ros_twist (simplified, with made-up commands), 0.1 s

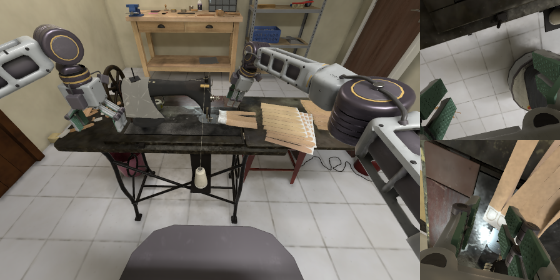R 827 -85 841, 24 26 -94, -97 -4 -26, 39. L 526 347 912, 0 0 -100, 0 -100 0, 112. Camera 110 4 1254, 73 2 -68, 2 -100 0

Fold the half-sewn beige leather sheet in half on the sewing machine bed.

right_twist: {linear: {x: -0.052, y: -0.024, z: 0.016}, angular: {x: -0.03, y: 0.14, z: -0.11}}
right_gripper: {position: 0.075}
left_twist: {linear: {x: 0.000, y: 0.001, z: 0.000}, angular: {x: 0.00, y: 0.00, z: 0.00}}
left_gripper: {position: 0.112}
